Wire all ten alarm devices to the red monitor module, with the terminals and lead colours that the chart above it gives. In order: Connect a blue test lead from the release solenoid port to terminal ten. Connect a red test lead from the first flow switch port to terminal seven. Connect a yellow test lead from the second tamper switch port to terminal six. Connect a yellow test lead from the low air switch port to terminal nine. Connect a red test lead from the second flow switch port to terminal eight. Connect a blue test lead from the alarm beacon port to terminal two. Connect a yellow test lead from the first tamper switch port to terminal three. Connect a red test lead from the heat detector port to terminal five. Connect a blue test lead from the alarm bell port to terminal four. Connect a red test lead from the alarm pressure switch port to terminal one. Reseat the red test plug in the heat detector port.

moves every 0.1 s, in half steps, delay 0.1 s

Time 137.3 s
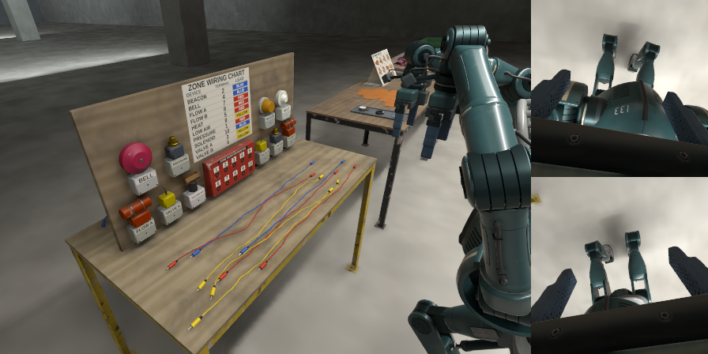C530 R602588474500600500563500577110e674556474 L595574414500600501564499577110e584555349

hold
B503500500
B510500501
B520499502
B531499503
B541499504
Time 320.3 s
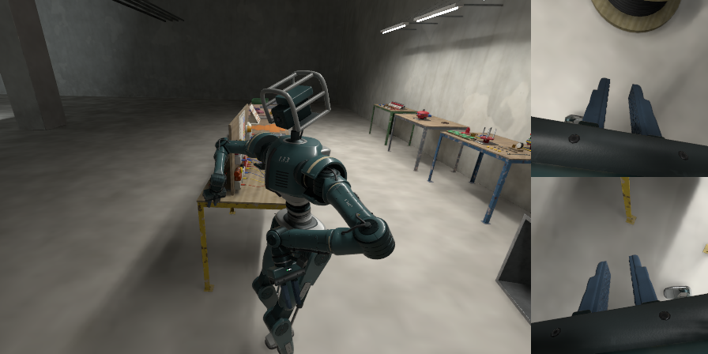C523 R423674575475587542587501550024e437605625 L512674407522587455410500456024e551598390

B565482452
B562482454
B559483457
B555484460
B551486463
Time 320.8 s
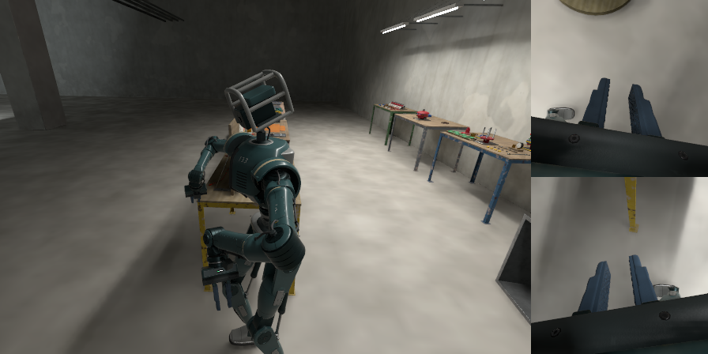C523 R400674586482587546594501535024e422605633 L460674406515587452404500471024e497598383

B547487465
B543489467
B539490471
B534491475
B529492479
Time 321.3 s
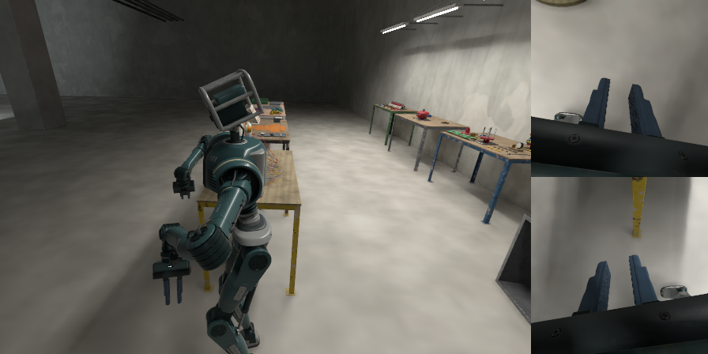C523 R385674596488587548597501524024e412605640 L423674411509587451401500483024e459598383

B524494483
B519495486
B514497490
B508498494
B504499497
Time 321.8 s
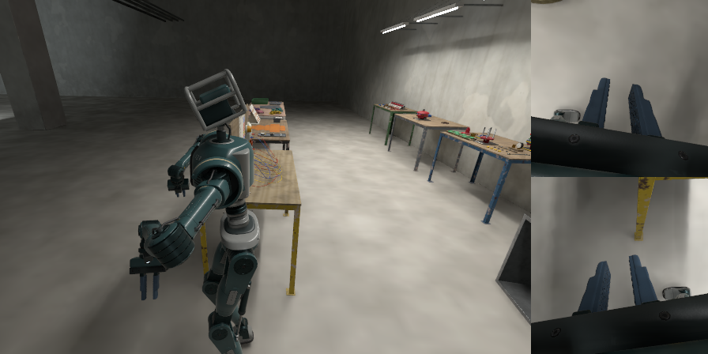C523 R378674602490587548598501518024e409605643 L406674414506587450401500488024e443598384

B503500497
B507500494
B513500490
B519499485
B524499481
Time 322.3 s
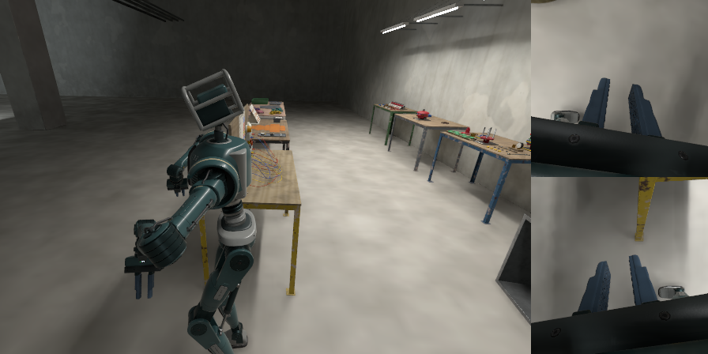C523 R376674603491587548599501516024e407605644 L400674415505587450400500491024e434598384

B528499476
B533499472
B538498468
B543498465
B547498461
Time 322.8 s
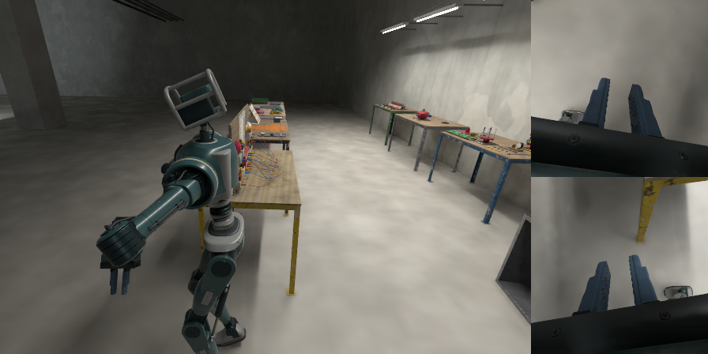C523 R368674610496587549600501506024e403605648 L374674420500587450400500500024e402598386

B550497458
B554497455
B558496451
B562496449
B565496446
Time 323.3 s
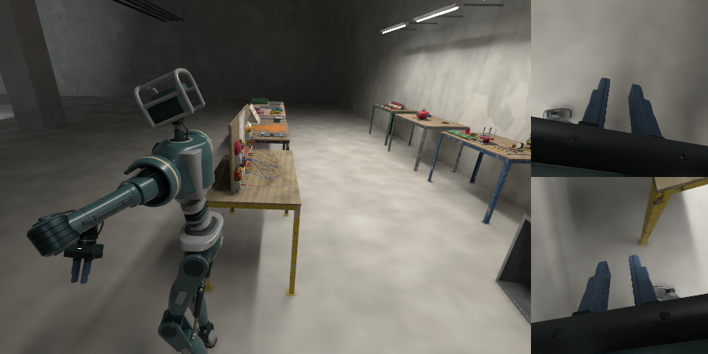C523 R356674622504587549600501490024e396605654 L331674434492587451401500516024e352598397

B567496444
B570495441
B573494439
B575494438
B575494437
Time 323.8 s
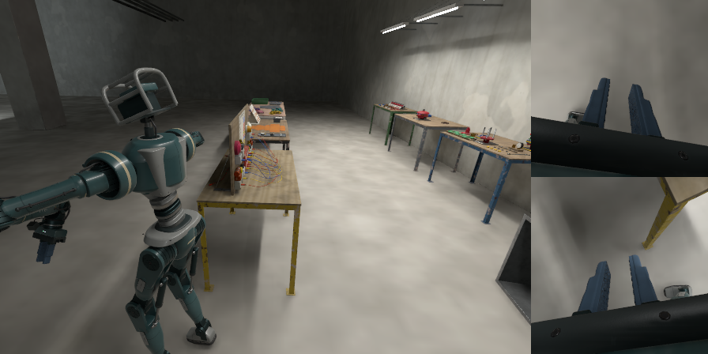C523 R344674641514587547595501470024e390605664 L280674463482587453407500537024e292598422

B576495436
B578494435
B579494435
B579494434
B578494434
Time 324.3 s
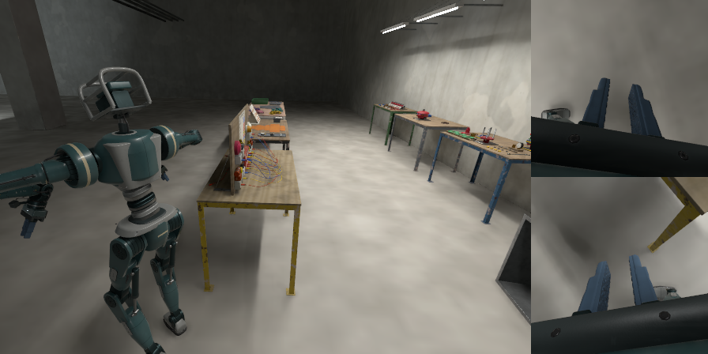C523 R335674665525587542586501448024e385605676 L231674506472587459418500557024e233598464

B577494436
B576494437
B575494437
B573495438
B571495440
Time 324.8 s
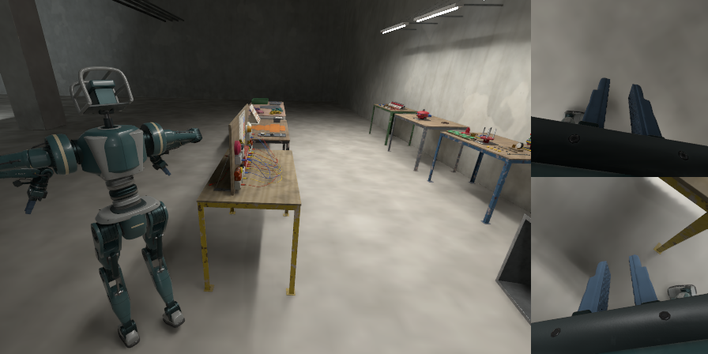C523 R332674689534587536571501430024e384605689 L195674559463587467433500575024e187598517

B569495442
B567495444
B564496447
B560497450
B557497453
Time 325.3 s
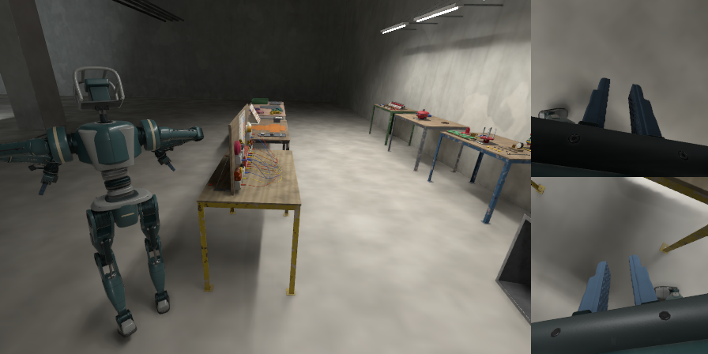C523 R334674711541587528556501417024e385605700 L173674611457587475450500587024e158598570

B553497456
B549497459
B545498463
B541498466
B536499470
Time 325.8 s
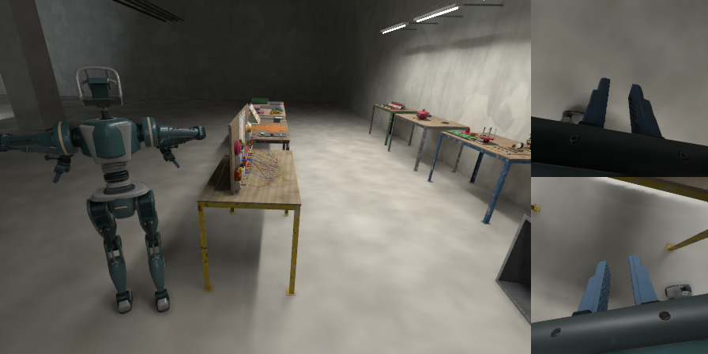C523 R339674726544587521543501409024e387605708 L165674652453587482464500593024e144598612

B531499474
B526499478
B521499482
B516499486
B511500491
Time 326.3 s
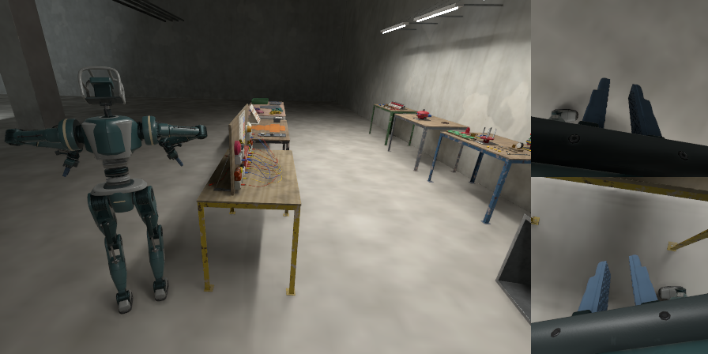C523 R342674735546587518535501406024e389605711 L162674675452587486472500596024e139598635

B505500496
hold
hold
hold
hold
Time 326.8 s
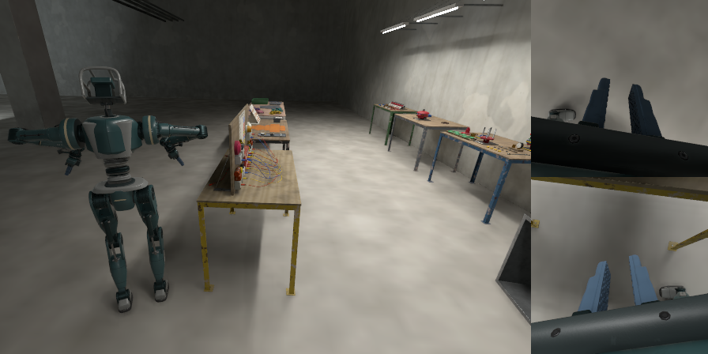C523 R343674735546587517534501406024e389605712 L162674678452587486473500596024e138598637

hold
B501500498
B504502494
B508503489
B513505483
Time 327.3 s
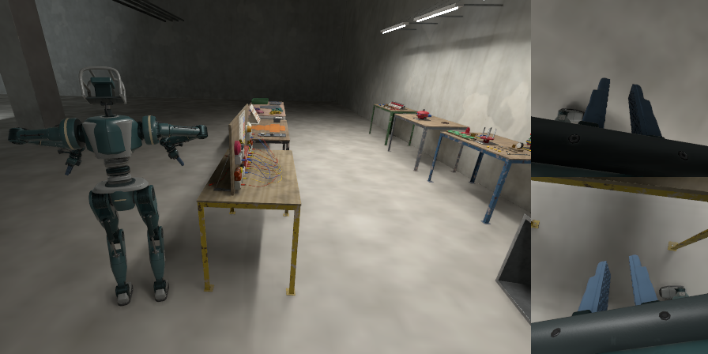C523 R343674735546587517533501406024e389605711 L162674679452587487474500596024e137598640

B518506476
B522508470
B526509464
B529511459
B533512454
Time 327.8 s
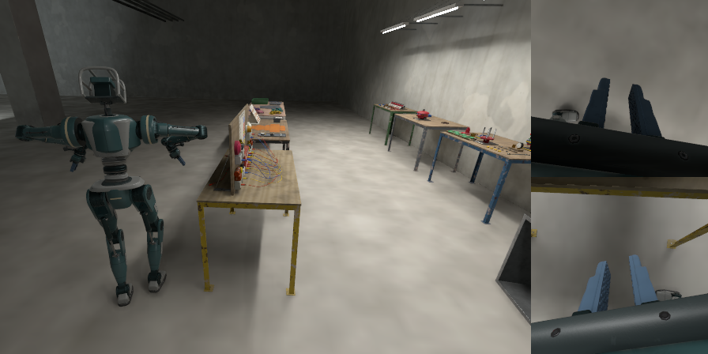C523 R346674737548587512523501403024e389605708 L160674700451587492484500599024e131598666

B537513449
B541513444
B544514439
B548515434
B551517431
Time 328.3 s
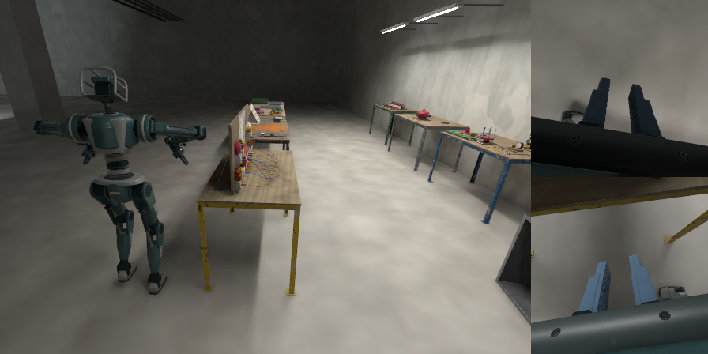C523 R352674739549587502503501400024e388605702 L162674740450587502504500600024e127598714

B554517427
B556518424
B558518420
B559518418
B562518416
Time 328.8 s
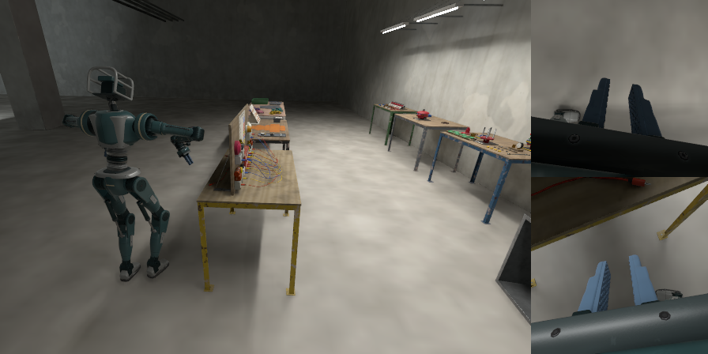C523 R360674740548587489476501403024e385605694 L178674792452587515531500595024e137598778

B563519415
B565520412
B565520411
B565520411
B565519411
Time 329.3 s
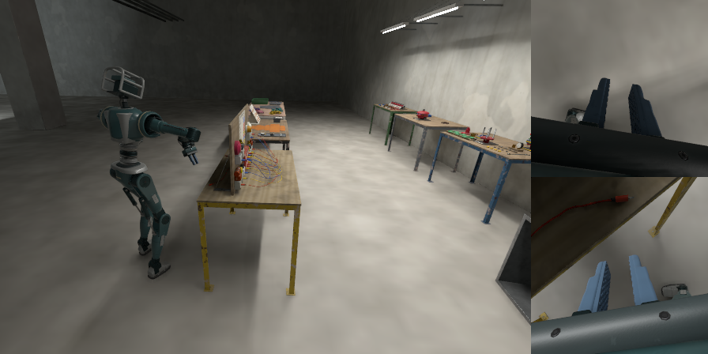C523 R370674739542587474447501415024e379605687 L213674845459587529559500581024e170598844

B565519410
B565519411
B565520412
B563520414
B562519415
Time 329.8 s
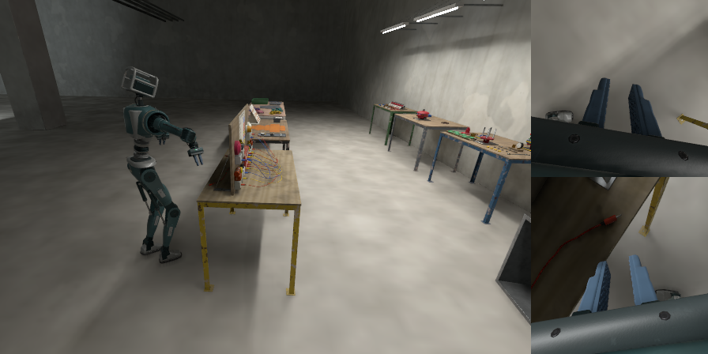C523 R379674734532587462423501437024e371605682 L263674884471587540581500558024e223598897

B560518417
B558518421
B557518423
B554517426
B551516430
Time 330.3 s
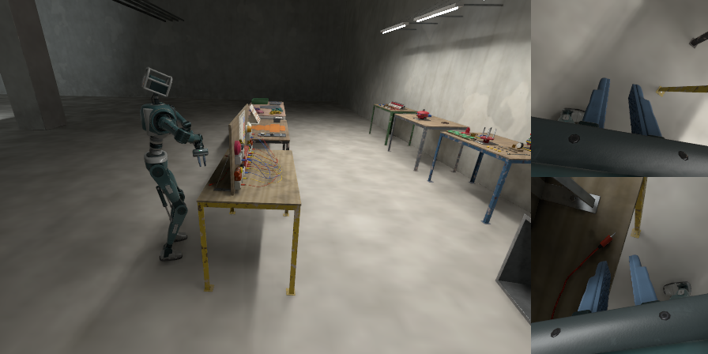C523 R385674727520587455408501462024e363605680 L318674904484587547595500532024e282598928

B547516435
B545515438
B542514442
B538513448
B534512452
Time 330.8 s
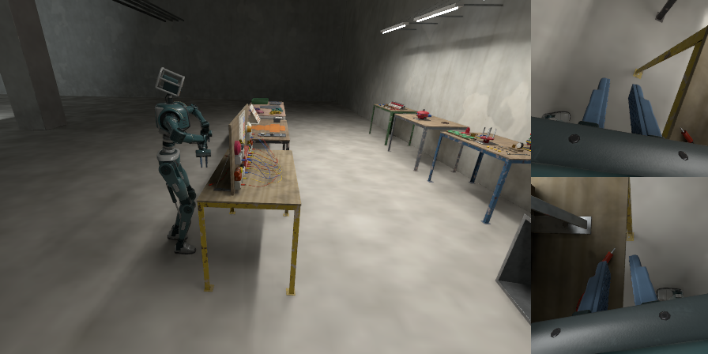C523 R389674721509587452401501483024e356605680 L364674909495587550600500510024e332598940

B530510458
B526509463
B522508469
B518507475
B514505481
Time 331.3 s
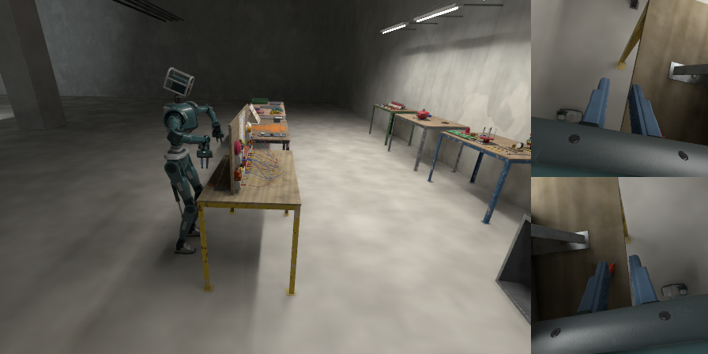C523 R390674716502587451400501497024e352605680 L391674906502587550600500496024e361598941

B510504487
B505502493
hold
hold
R500504500500502500496 L501504498500494500500
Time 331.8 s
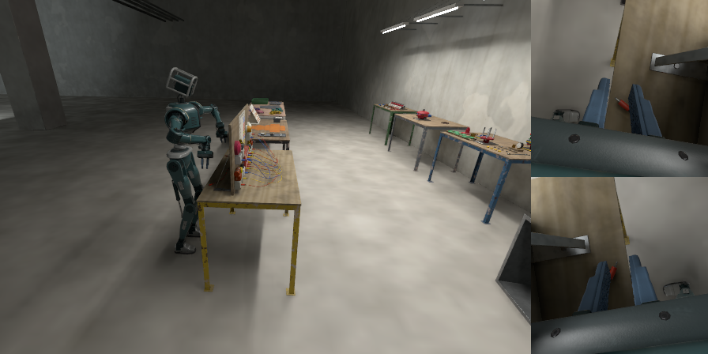C523 R390674715500587451400501501024e352605680 L397674905503587550600500493024e367598941

R504510501500506500500 L503512497500488500500
R507518503500514500500 L508522495500478500500
R508526501500518500500 L509530493500470500500
R510534502500524500500 L510534491500466500500
R513538505500526500500 L511536489500464500500
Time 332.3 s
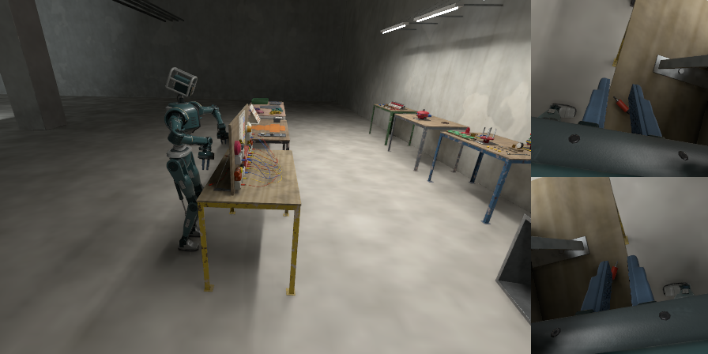C523 R391678716495587451401501511020e356608682 L399679904495587550599500511024e373601938

R515538506500528500500 L511536487500462500500
R513538505500528500500 L511538489500462500500
R514540503500528500500 L511538489501462498500
R513540505500528500500 L511536489501462498500
R515540506500528500500 L511536487498462499500
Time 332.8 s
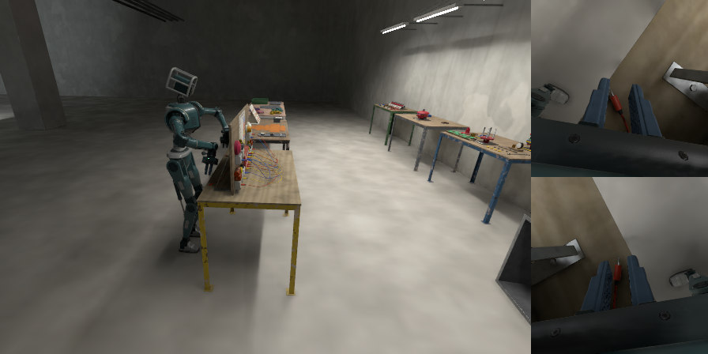C523 R395688717482587454407500536020e363614686 L401689901478586545590500544024e381606933

R515538506500528500500 L511536487498462499500
R513534505500524500500 L511536487500464500500
R509528503501522498500 L511532489500466500500
R507522503501516498500 L510524491501474498500
R504514501500510500500 L504516495501484498500
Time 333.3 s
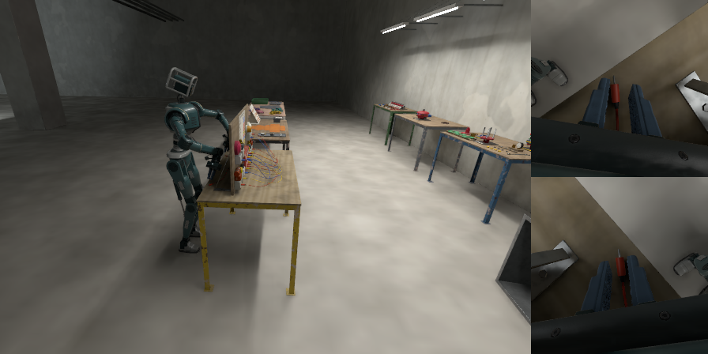C523 R398697718473587459417500556020e367619690 L404698898465587536571500570024e384611929

R502506501 L501508496
L501504498498498499500
L500500500
hold
R500500500 L500500500
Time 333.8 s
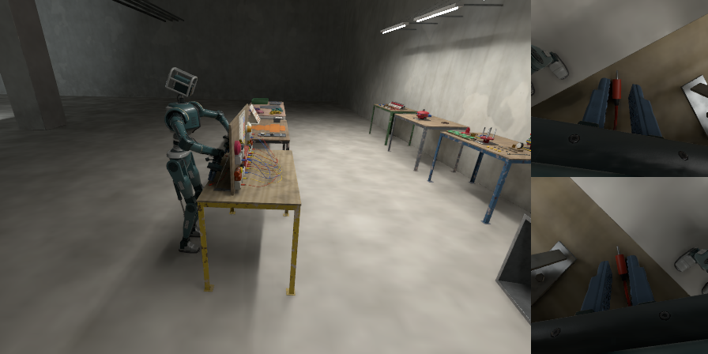C523 R399698718471587460419500558020e367620690 L405699897464587534568500574024e385612929

R500508500 L502508501e508496495
R501518498 L502518501e510502491
R501526498 L502524501
R500528500 L500528500
R499526502 L500526500
